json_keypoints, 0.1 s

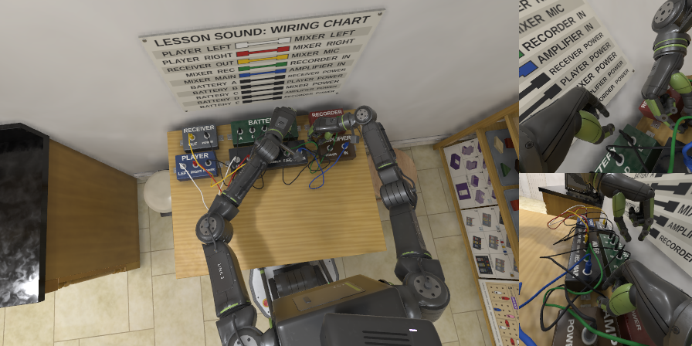R 584 -186 874, -24 34 -91, 56 81 16, 5, tips 15 33 124, 15 62 125, 6 44 74, -10 40 66, -22 39 60. L 669 -102 968, 36 -31 -88, -66 58 -48, 6, tips 15 -32 124, 16 -62 125, 7 -43 75, -10 -40 66, -21 -39 60. Base. Camera 291 120 1965, 20 -6 -98, -27 -96 0
{"right": {"points": [612.4, -227.2, 982.7, 577.0, -196.1, 871.6, 591.0, -175.7, 875.7], "thumb": [15.4, 32.8, 124.1], "index": [15.4, 62.1, 125.0], "middle": [6.4, 43.7, 74.3], "ring": [-9.7, 40.0, 66.2], "little": [-21.5, 38.9, 59.6]}, "left": {"points": [625.7, -64.8, 1073.4, 660.8, -94.4, 961.8, 677.9, -109.3, 974.1], "thumb": [15.2, -31.6, 124.1], "index": [15.6, -61.5, 125.0], "middle": [6.6, -43.3, 74.6], "ring": [-9.8, -40.2, 66.3], "little": [-21.1, -39.3, 59.5]}, "base": [0.0, 0.0, 0.000]}

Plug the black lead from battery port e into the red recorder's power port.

{"right": {"points": [615.3, -228.4, 982.0, 578.9, -198.6, 870.8, 594.5, -175.8, 875.3], "thumb": [14.4, 29.8, 125.1], "index": [15.1, 62.6, 125.0], "middle": [6.3, 43.6, 74.2], "ring": [-9.7, 40.3, 66.1], "little": [-21.2, 38.9, 59.5]}, "left": {"points": [625.8, -64.8, 1073.3, 660.8, -94.4, 961.7, 678.2, -109.5, 974.2], "thumb": [15.4, -32.0, 124.1], "index": [15.5, -61.5, 125.0], "middle": [6.5, -43.3, 74.6], "ring": [-10.0, -40.2, 66.2], "little": [-20.8, -39.3, 59.5]}, "base": [-0.1, 0.1, 0.000]}
